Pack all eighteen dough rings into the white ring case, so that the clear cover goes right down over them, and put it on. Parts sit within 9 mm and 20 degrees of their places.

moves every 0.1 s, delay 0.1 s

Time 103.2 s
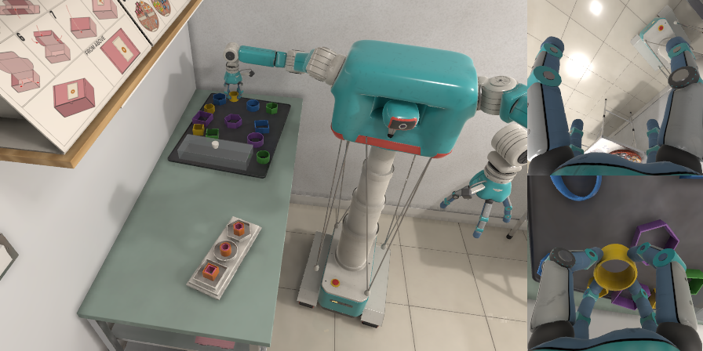C545 R467738632500600501437500422040t500474623i527500623m500527622r473500623e539689619 L634677400501600500405500531126t500573623i573500623m500427623r427500623e701640422

R500499444e500515491
R501500445e496515490
R501499445e493515489
R500499445e490513489
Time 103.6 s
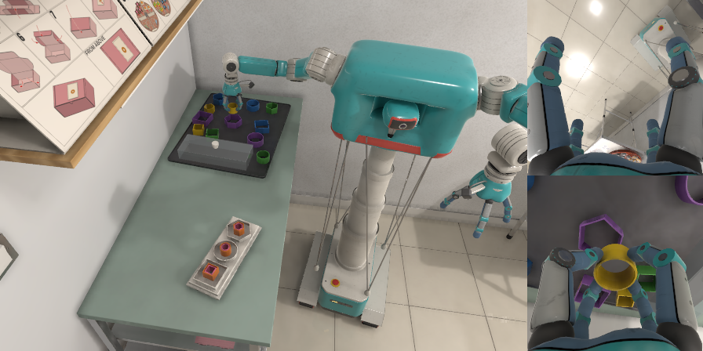C545 R467738607500600501437500422040t500474623i527500623m500527622r473500623e539696615 L634677400500600500405500531126t500573623i573500623m500427623r427500623e701640422

R500499445e486504494
R501499445e482501494
R501499445e479498494
R500499445e474494494
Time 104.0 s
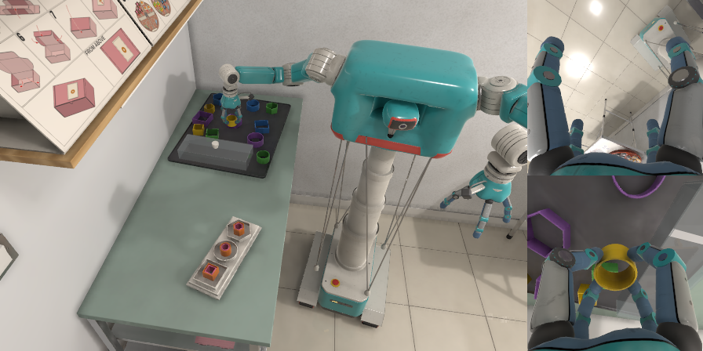C545 R468738583500600501437500422040t500474623i527500623m500527622r473500623e533699611 L634677400500600500405500531126t500573623i573500623m500427623r427500623e701640422

R501499446e470493492
R501499445e466489490
R501498445e462485488
R501498445e462491480
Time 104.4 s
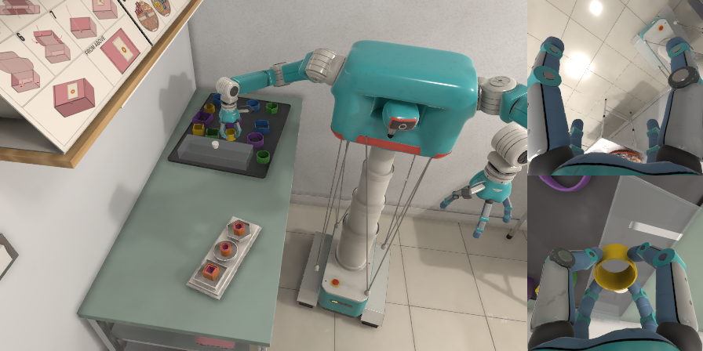C545 R468738558499600501437500422040t500474623i527500623m500527622r473500623e520695608 L634677400500600500405500531126t500573623i573500623m500427623r427500623e701640422

R501499445e462493475
R501499445e464497469
R501499446500500499500
R501499445e468501460
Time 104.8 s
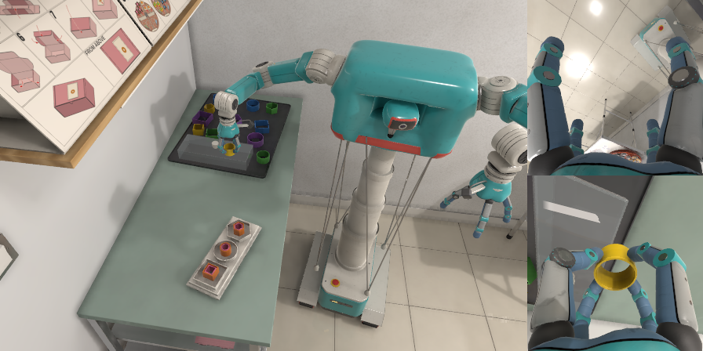C545 R469738534499600501437500422040t500474623i527500623m500527622r473500623e503692597 L634677400500600500405500531126t500573623i573500623m500427623r427500623e701640422

R501499445e469496459
R501498445e474499456
R502498446
R502498445
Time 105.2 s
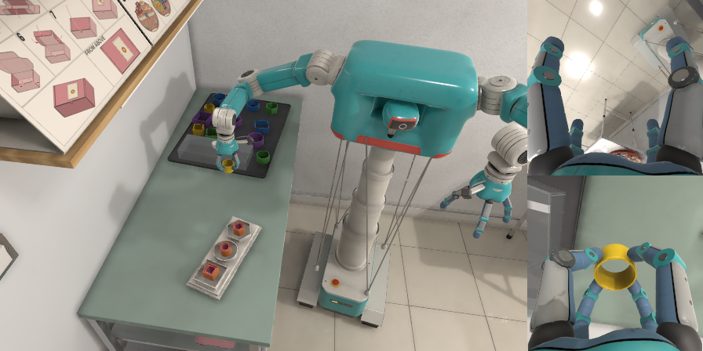C545 R469739509500600501437501423040t500474623i527500623m500527622r473500623e490692578 L634677400500600500405500531126t500573623i573500623m500427623r427500623e701640422

R501499445
R501499445
R502498445
R502498445499499500500
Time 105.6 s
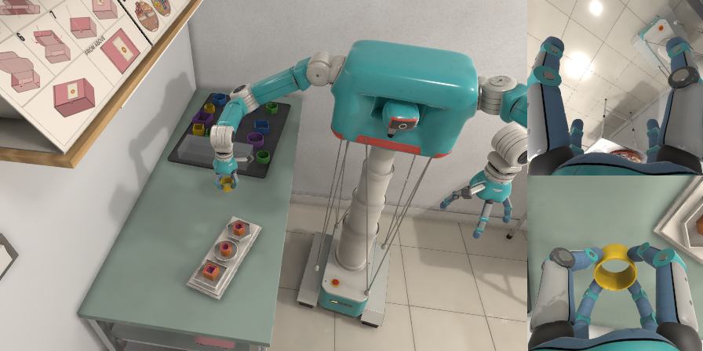C545 R469739485500600501437501423040t500474623i527500623m500527622r473500623e485695554 L634677400500600500405500531126t500573623i573500623m500427623r427500623e701640422

R502498445
R502498445
R502498445
R501499446
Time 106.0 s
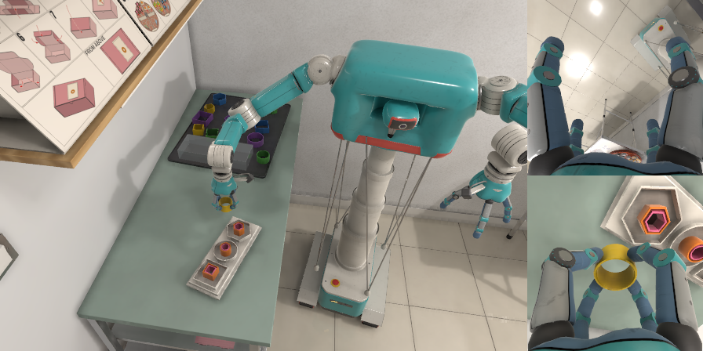C545 R470739460500600501437501422040t500474623i527500623m500527622r473500623e486696530 L634677400500600500405500531126t500573623i573500623m500427623r427500623e701640422

R501500447
R502505450
R502511458
R501513473
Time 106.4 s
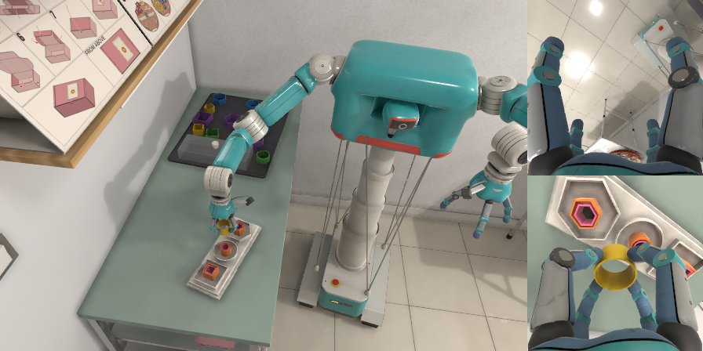C545 R470740437500600501437501422040t500474623i527500623m500527622r473500623e493690505 L634677400500600500405500531126t500573623i573500623m500427623r427500623e701640422

R500513487
R499508497
hold
hold
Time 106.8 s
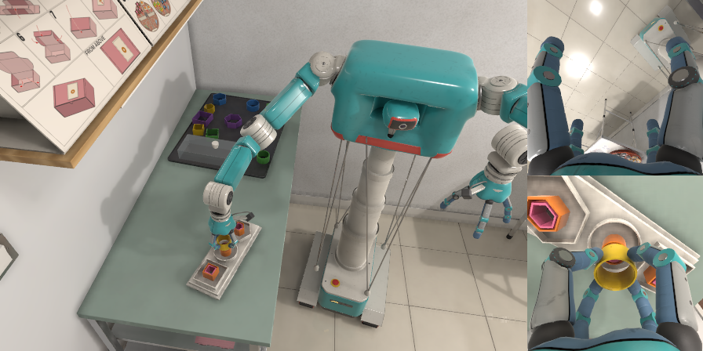C545 R470745429500600500437501422040t500474623i527500623m500527622r473500623e499687495 L634677400500600500405500531126t500573623i573500623m500427623r427500623e701640422

hold
hold
hold
hold
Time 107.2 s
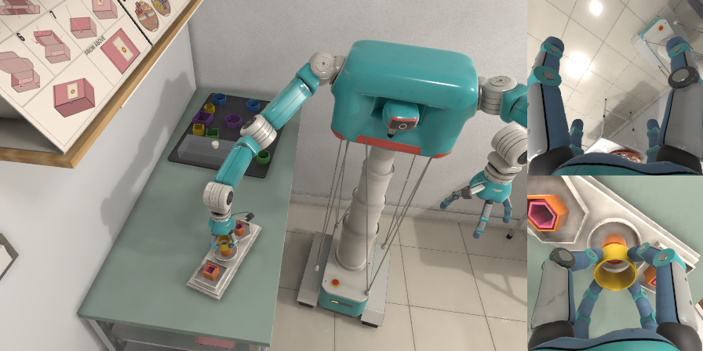C545 R470745429500600500437500422040t500474623i527500623m500527622r473500623e499687495 L634677400500600500405500531126t500573623i573500623m500427623r427500623e701640422

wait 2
R501501502
R502505503
R502508502
R501511501
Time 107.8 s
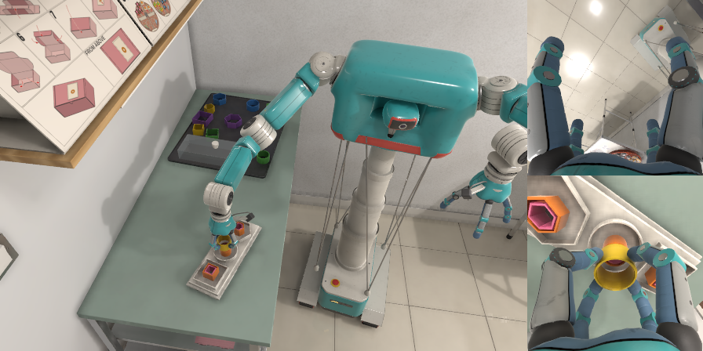C545 R470747429500600500437500422040t500474623i527500623m500527622r473500623e499688496 L634677400500600500405500531126t500573623i573500623m500427623r427500623e701640422

R501513501
R501514501
R501513501
R500511501
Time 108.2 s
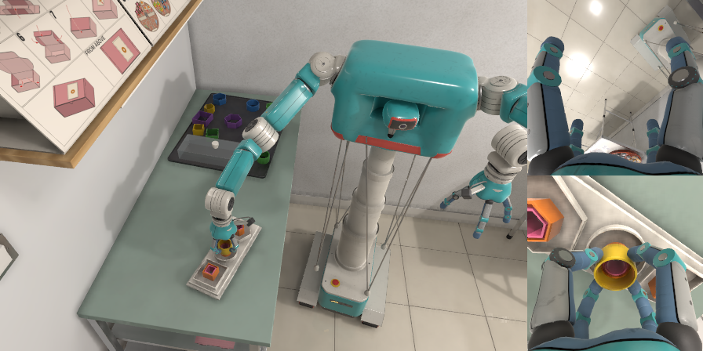C545 R471753429500600500437500422040t500474623i527500623m500527622r473500623e500690494 L634677400500600500405500531126t500573623i573500623m500427623r427500623e701640422

R500505501
hold
R500499501
hold
hold
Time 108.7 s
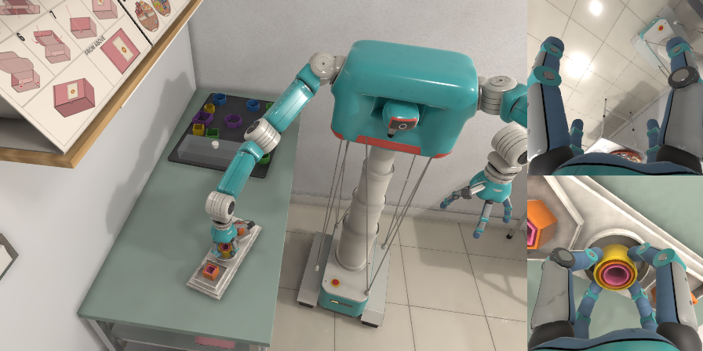C545 R471756429500600500437500422040t500474623i527500623m500527622r473500623e502690493 L634677400500600500405500531126t500573623i573500623m500427623r427500623e701640422

Rt500509497i487501496m500488496r513501496
Rt500503499i496500499m500496499r505500499
Rt500499500i501500500m500501500r499500500
R500497501t500498500i502500500m500502500r498500500
R500490501t500497500i503500500m500503500r497500500
R500482501t500496500i504500500m500504500r496500500
R499471506t500494500i506500500m500506500r494500500
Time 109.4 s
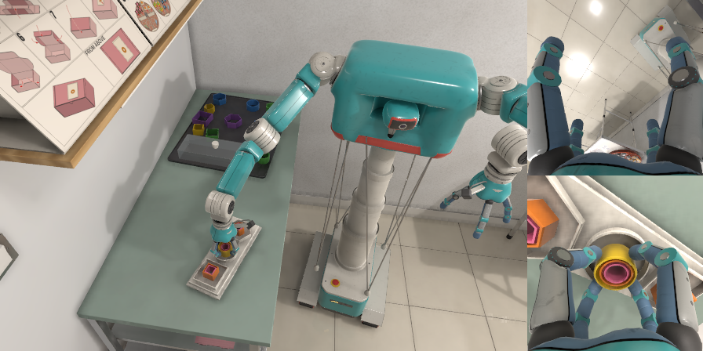C545 R471755429500600500437500422045t500471623i529500623m500530623r471500623e501690494 L634677400500600500405500531126t500573623i573500623m500427623r427500623e701640422

R497464514500499500500m500504500
R493470529500496500500
R489480543500495500500
R487490551500495500500
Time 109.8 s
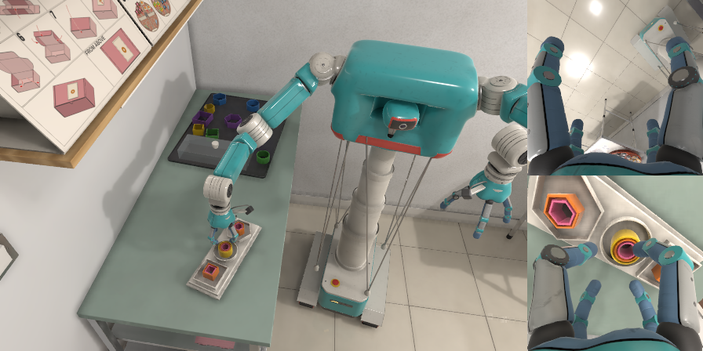C545 R469742435500600500439500421056t500465623i535500623m500535623r465500623e494691504 L634677400500600500405500531126t500573623i573500623m500427623r427500623e701640422

R487496553500494500500
R487499553500494499500
R487499553500494499500
R487499552500494500500
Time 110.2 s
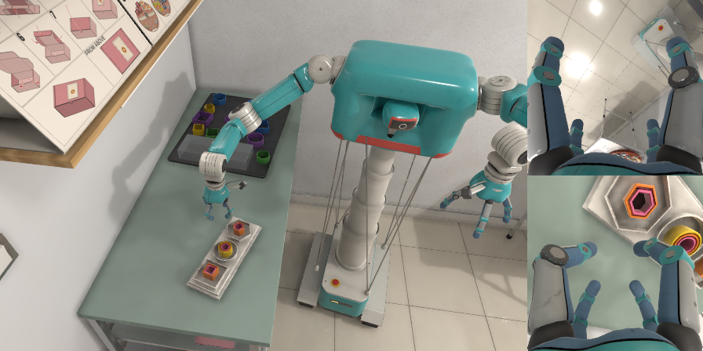C545 R463740458500600500446500416056t500465623i535500623m500535623r465500623e486694527 L634677400500600500405500531126t500573623i573500623m500427623r427500623e701640422

R487499553501494500500
R487498553501494500500
R486498552500495500500
R486499552500495499500
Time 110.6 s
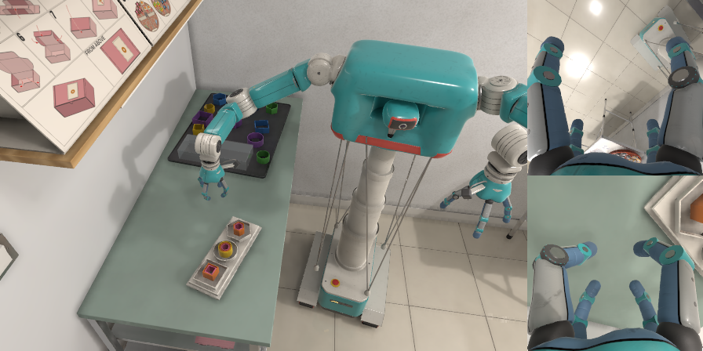C545 R458740481499600500454500411056t500465623i535500623m500535623r465500623e482692549 L634677400500600500405500531126t500573623i573500623m500427623r427500623e701640422

R487499553500494499500
R487499553500494500500
R487499552500494500500
R487499552500495500500
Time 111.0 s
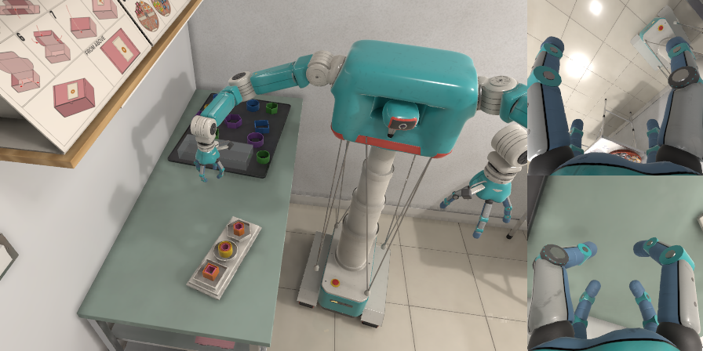C545 R452740504500600500462500407056t500465623i535500623m500535623r465500623e484686569 L634677400501600500405500531126t500573623i573500623m500427623r427500623e701640422

R487499552500495501500
R487499553500494500500
R487499553501494500500
R487499552501494500500
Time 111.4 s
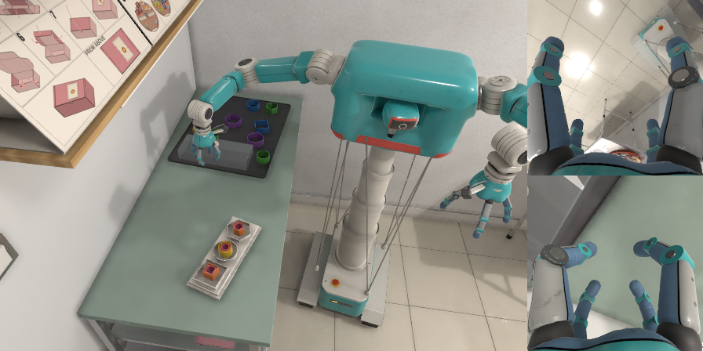C545 R446740527500600500471500404056t500465623i535500623m500535623r465500623e489680585 L634677400501600500405500531126t500573623i573500623m500427623r427500623e701640422

R487499552500494500500
R487499552500495500500
R487500553500495501500
R487499552500494501500
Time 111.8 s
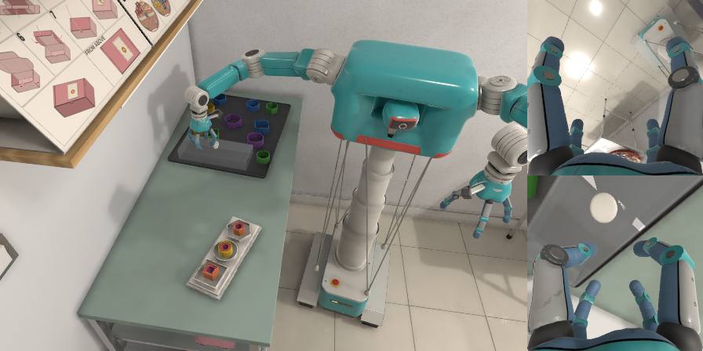C545 R440740550500600500479500402056t500465623i535500623m500535623r465500623e495677596 L634677400501600500405500531126t500573623i573500623m500427623r427500623e701640422

R487499552500494500500
R487499552501494500500
R487500553501494500500
R487501552500494500500
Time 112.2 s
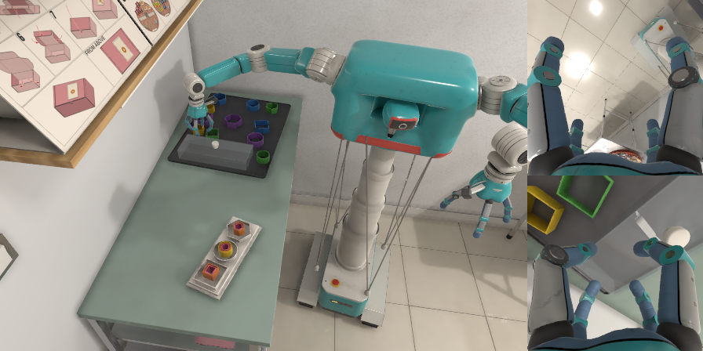C545 R434740573500600500488500401056t500465623i535500623m500535623r465500623e499675602 L634677400500600500405500531126t500573623i573500623m500427623r427500623e701640422

R488503551500495501500
R489508544500495501500
R491515536501495500500
R494517522
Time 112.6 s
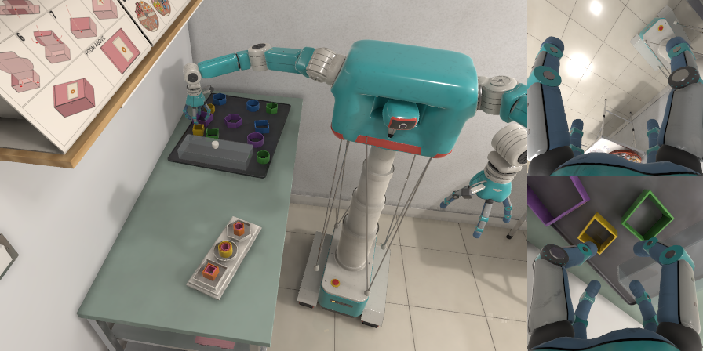C545 R429742594500600499496499400056t500465623i535500623m500535623r465500623e500675603 L634677400500600500405500531126t500573623i573500623m500427623r427500623e701640422

R497515510
R499508503
R500502501
hold
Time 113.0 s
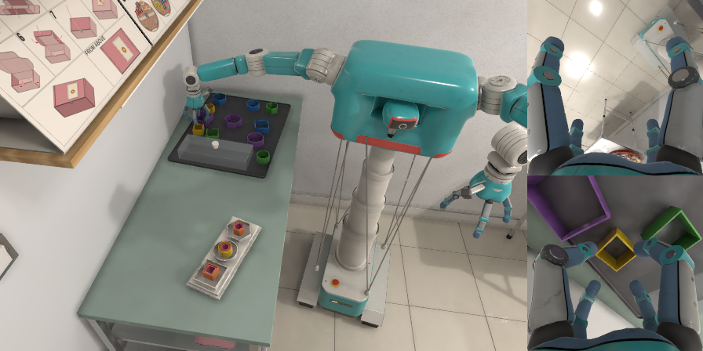C545 R427748600500600500499500400056t500465623i535500623m500535623r465500623e498678599 L634677400500600500405500531126t500573623i573500623m500427623r427500623e701640422

hold
R500505499i499500500r501500500
R500512497t500504499i494500498m500495499r506500498
R499519497t500502500i498500500m500499500r502500500
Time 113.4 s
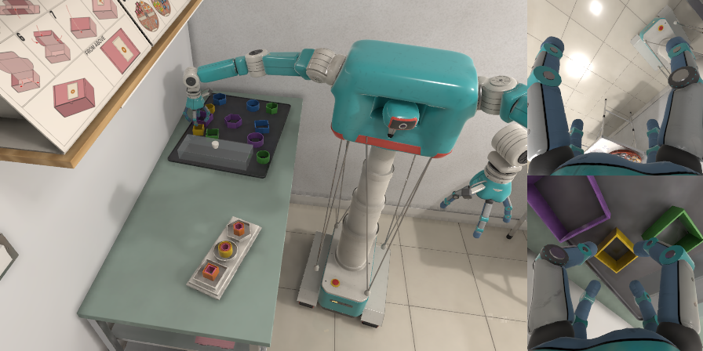C545 R427750600500600500499500400056t500465623i535500623m500535623r465500623e497679598 L634677400500600500405500531126t500573623i573500623m500427623r427500623e701640422

R499523498t500504499i494500499m500494499r506500499
R500520499t500499501i501500501m500501501r499500501
R501513500
R501506500
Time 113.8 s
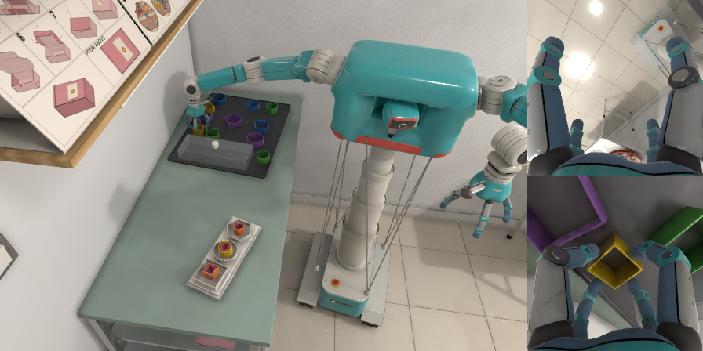C545 R427759599500600500499500400051t500468623i531500623m500532623r469500623e496684594 L634677400500600500405500531126t500573623i573500623m500427623r427500623e701640422

Rr498500500
Ri501500500
hold
R500499501t500505500i496500500m500496500r504500500
Rt500506500i495500500m500495500r505500500
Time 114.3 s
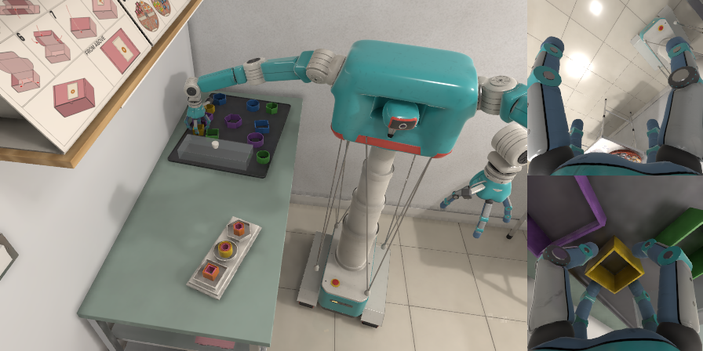C545 R427760599500600500499500400053t500466624i533500623m500533623r467500623e496685593 L634677400500600500405500531126t500573623i573500623m500427623r427500623e701640422

R499499500500499500500t500506500i495500500m500495500r505500500
Rt500506500i495500500m500495500r505500500
R500499501500500500500t500501500i495500500m500499500r505500500
R501499501t500504498i495500498m500495498r505500498
